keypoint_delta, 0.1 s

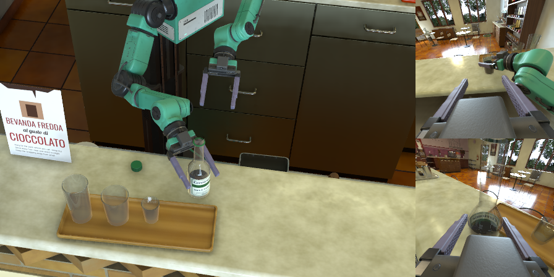R 5 1256 1062, 48 34 -81, -86 0 -51, 80. L 49 1173 1282, -13 38 -92, -99 0 14, 80. Camera 1328, 1 72 70, 100 -2 0

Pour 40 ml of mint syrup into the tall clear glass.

R500500500466501480535501521 L500500500
